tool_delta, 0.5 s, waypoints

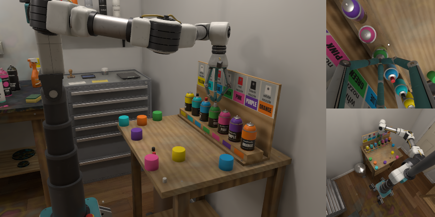R 236 341 1103, 0 100 0, -80 0 61, 7, tips 0 -11 198, 8 4 198, -8 5 198. Base. Camera 1364, 0 33 94, 100 -1 0

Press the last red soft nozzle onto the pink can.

R504502493500500500518t500493501i508505502m492505501 B500500500
